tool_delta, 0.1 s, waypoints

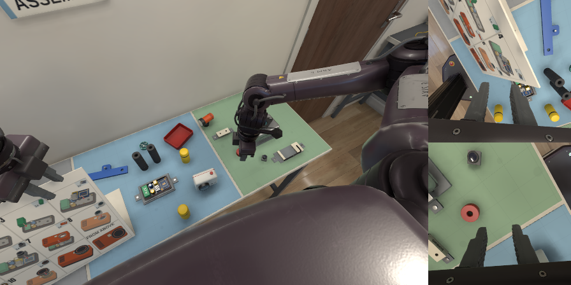R 106 615 347, 0 100 0, -4 0 -100, 33. L -354 404 145, 0 100 0, 3 0 100, 28. Base. Camera 717, 0 84 54, 100 0 0

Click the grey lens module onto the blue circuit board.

R533488510500500507500 L500500500500500500500 B500500500
